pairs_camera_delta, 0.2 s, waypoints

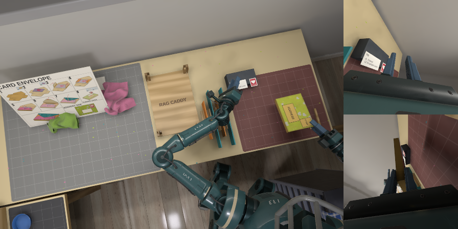R 647 42 1151, -61 -70 37, 16 36 92, 19. L 294 -156 1156, 39 -80 45, 44 -27 -86, 25. Base. Camera 2092, 0 -16 -99

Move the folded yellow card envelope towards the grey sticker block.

R: position x=+0 y=+9 z=+36 rotation rx=-4.9 ry=+4.2 rz=-1.2 grip=-2 | L: position x=+0 y=+0 z=+1 rotation rx=+0.4 ry=+0.3 rz=+0.0 grip=-1 | base forward=+0 left=+0 turn_left=+0.0
